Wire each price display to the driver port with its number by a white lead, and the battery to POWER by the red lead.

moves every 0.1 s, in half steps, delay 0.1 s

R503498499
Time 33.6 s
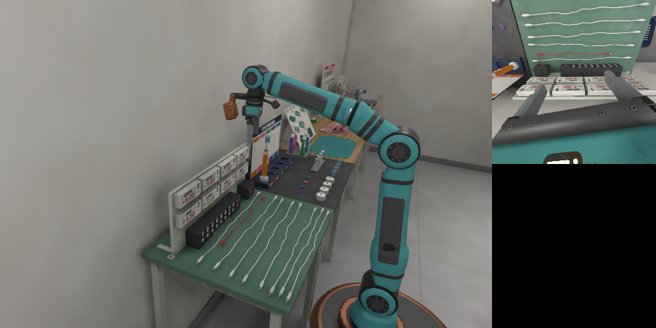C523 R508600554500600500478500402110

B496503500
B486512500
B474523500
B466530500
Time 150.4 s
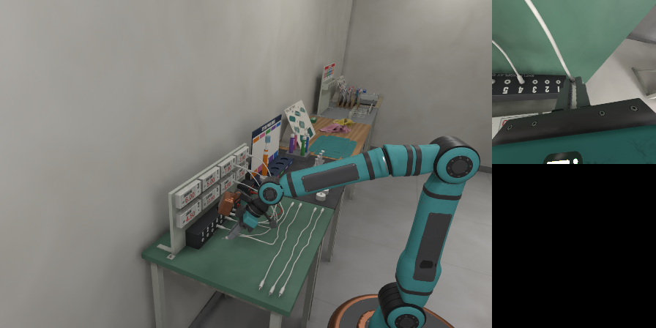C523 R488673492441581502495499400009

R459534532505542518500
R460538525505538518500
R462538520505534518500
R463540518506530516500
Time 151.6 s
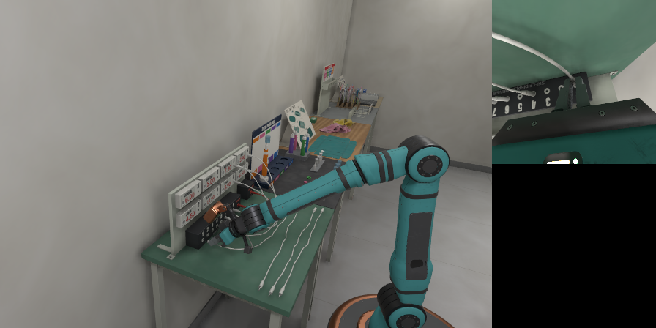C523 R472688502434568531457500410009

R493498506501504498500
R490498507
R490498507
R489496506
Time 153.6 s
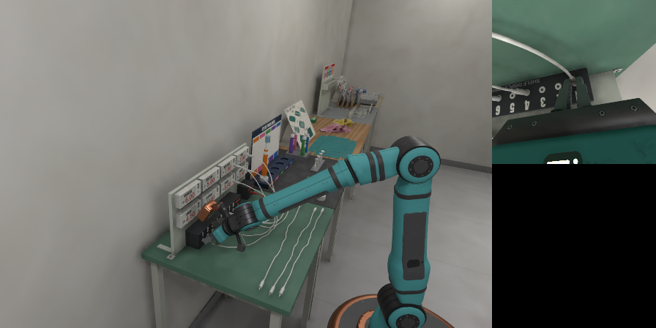C523 R467688505435569532456500410021

hold
R511490496498498499500
R522476490496492494500
R540458481494484489500
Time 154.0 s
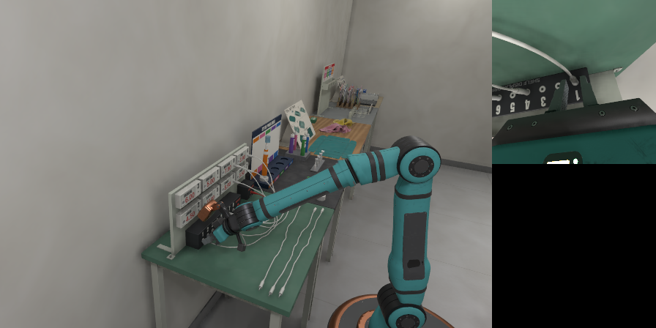C523 R468687504435569531457500410024

R557442472492478483500
R570436458493470481500
R581436445493464481500
R587444437495458482500
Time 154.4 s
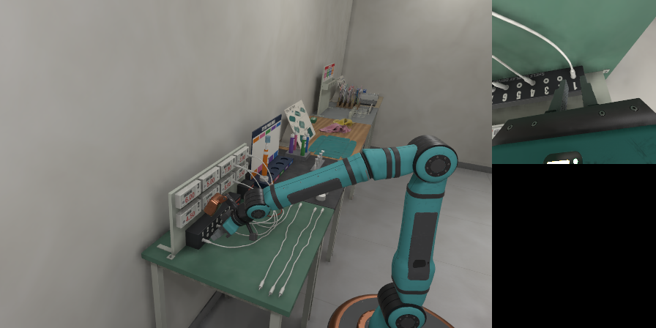C523 R479677498439577519472501404024

R589454431496456485500
R591464428497456488500
R590472425498456490500
R589476422499454493500
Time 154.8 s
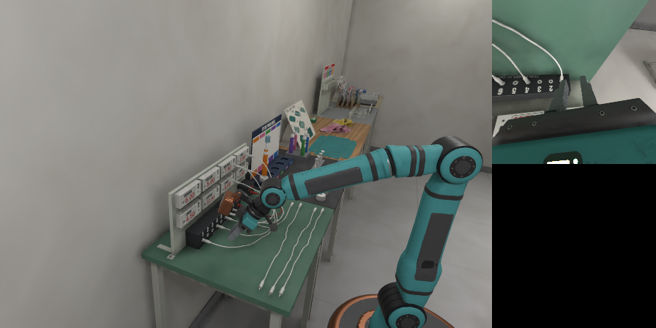C523 R494670486442582502497500400024

R589480422501454494500
R589480422500454496500
R591480423500454496500
R591480423500454496500
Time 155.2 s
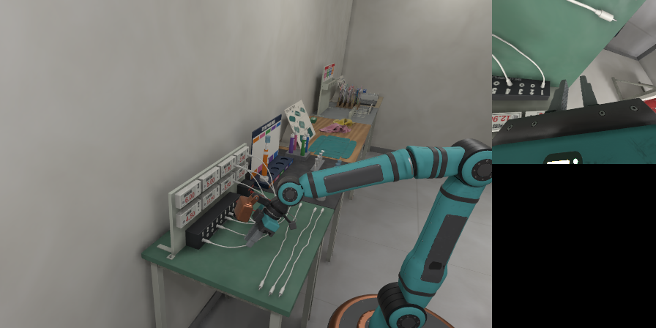C523 R509667472446583487524501403024

R591480423499454497500
R590482425499454497500
R590482425500454500500
R580486432500454500500
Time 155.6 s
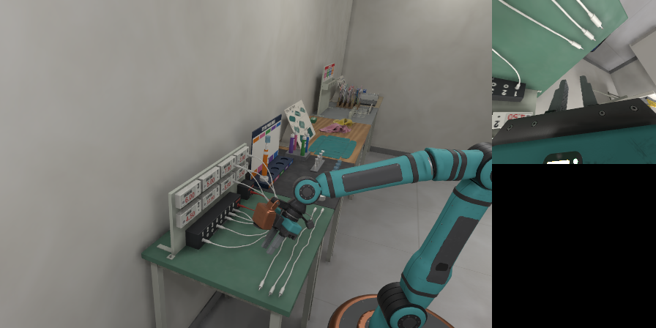C523 R524664459452584473549500413024

R567496441497454501500
R543510456494454504500
R520526472490456507500
R496542489489456510500
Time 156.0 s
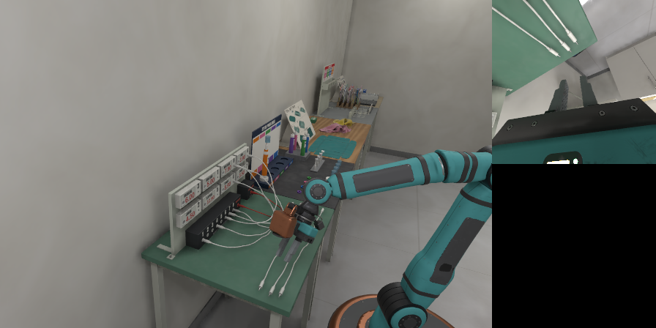C523 R532664451458582461568500427024

R475554506486458511500
R461558517484462510500
R454560523484466510500
R455558521485470508500
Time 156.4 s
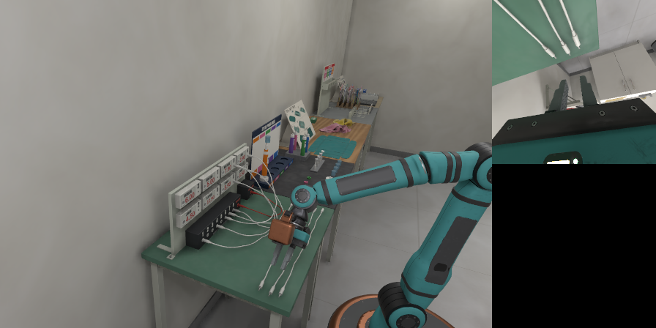C523 R527674452466575443585500448024

R459552521485474508500
R466546517489478506500
R470538517491484505500
R477528511496490503500
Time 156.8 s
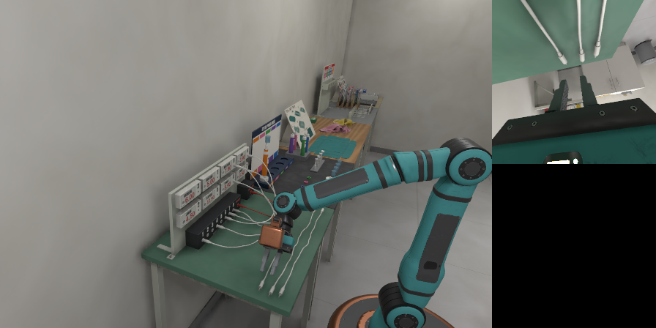C523 R520683456471569434592500460024

hold
R497504501500498500500
hold
hold
R502514501
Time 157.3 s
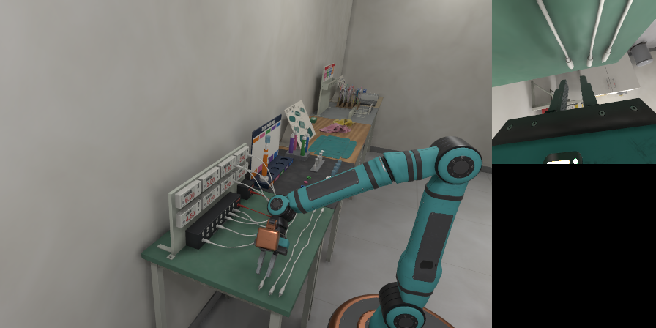C523 R518685456473568432593500462024

R502528501
R502538501500498500500
R502538501
R502532501
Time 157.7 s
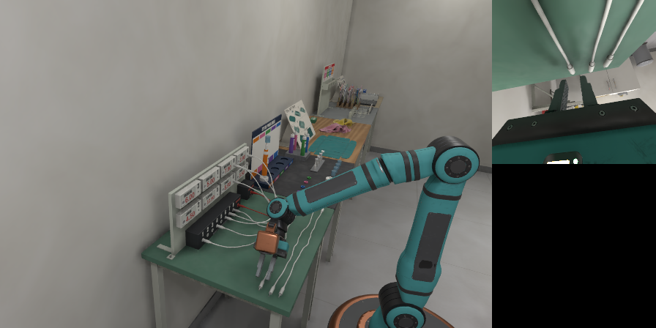C523 R518690457473568432593500463024

R500526500
R500516500
hold
hold
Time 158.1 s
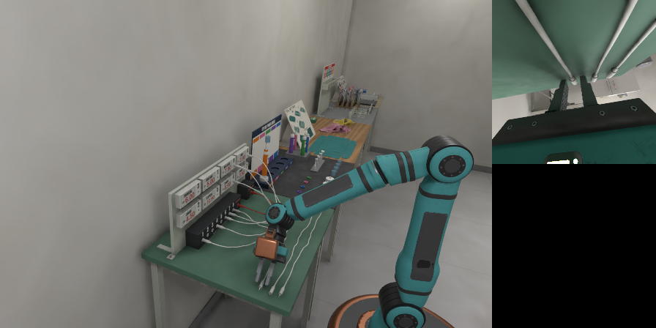C523 R518694457473568432593500463024

R503500499500500500476
hold
hold
hold
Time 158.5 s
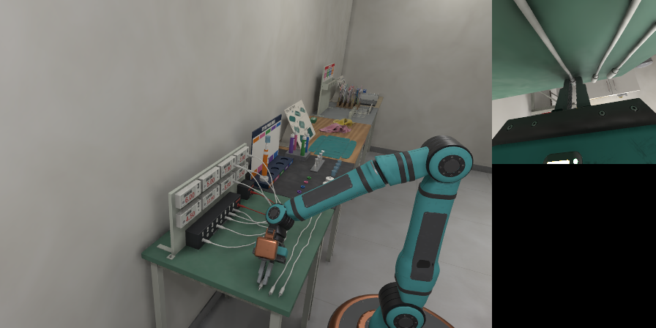C523 R518694457473568432593500463009

R504498500
R513484495505506498500
R524464491509514495500
R534440485514522493500
R537424486517528492500
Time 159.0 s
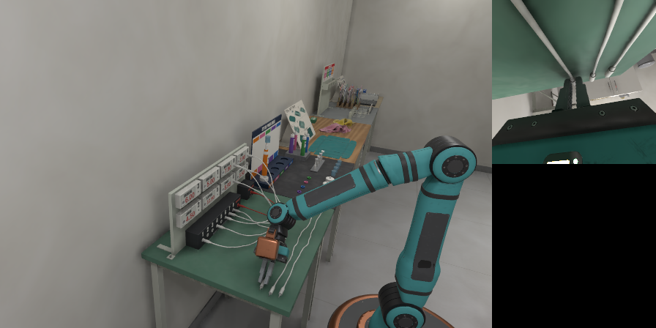C523 R520691456471571435591499459009

R531412495518534491500
R522408506518538491500
R506408520515542492500
R490412535512544493500
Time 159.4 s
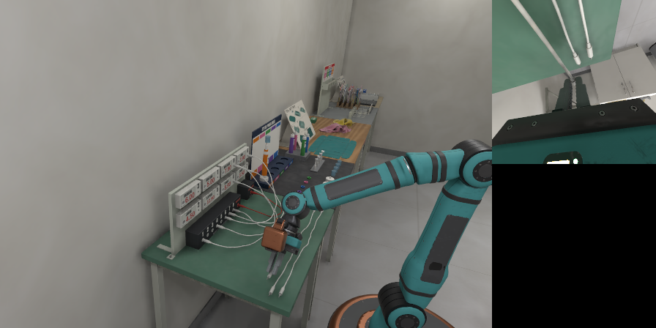C523 R525679455465578448583499444009

R475424548508546493500
R466438559507546494500
R459460569504546495500
R457476577504546497500
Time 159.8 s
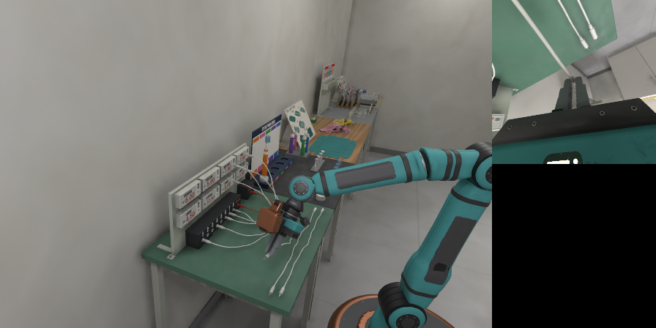C523 R521664464456583465562500422009

R454494584504546497500
R451506590503546499500
R451514592502546501500
R450518594501548503500
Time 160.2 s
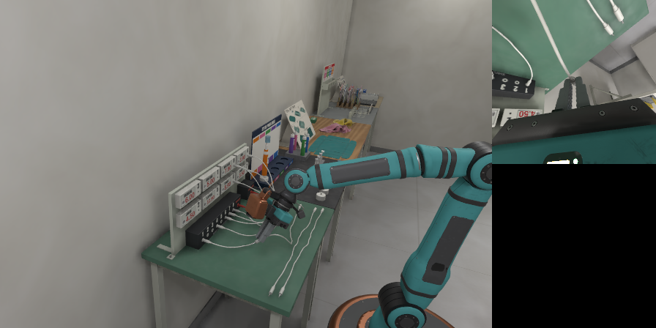C523 R513663478450584479539500408009

R450520594501548503500
R450522594501548503500
R450522594500546504500
R451522592501546507500
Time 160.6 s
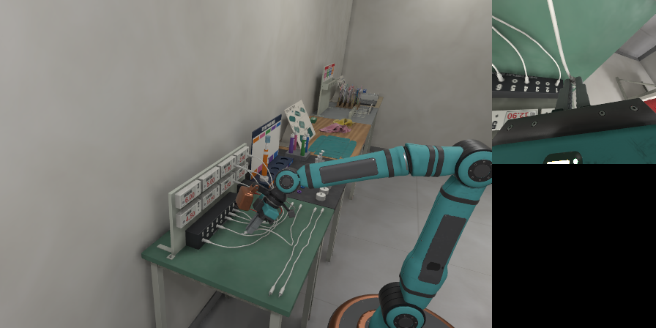C523 R505667492445583492515500401009

R450526583502546510500
R448532573503544512500
R450540560504542515500
R450546550504540520500
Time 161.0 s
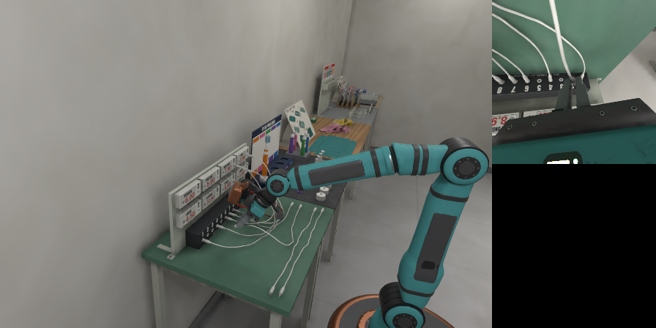C523 R495672508441580509484500401009

R454548538506536520500
R456548528508530521500
R457548522508524517500
R459546516507518514500
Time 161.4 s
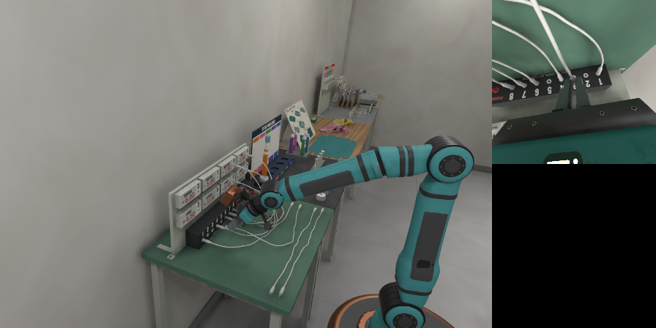C523 R487680515436572525464500407009

R465538514504512511500
R472530513
R485518508
R494508504500502500500
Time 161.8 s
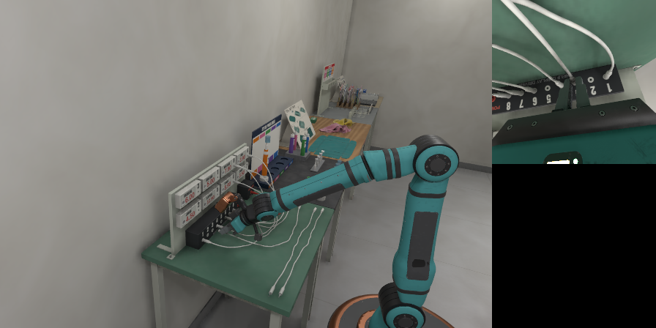C523 R480687518434568531458500409009

hold
hold
hold
R496496503500502500500
